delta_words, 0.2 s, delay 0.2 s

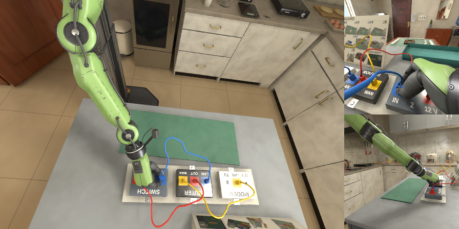R 30 618 84, 55 84 -6, -6 -3 -100, 3, tips 15 34 124, 16 58 125, 7 45 62, -10 43 56. Base. Camera 1538, 11 86 50, 99 -12 0

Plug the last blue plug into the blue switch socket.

R right 0 tipaway 0 close 3t501510497i502491497m500500505r500499504 B500500500
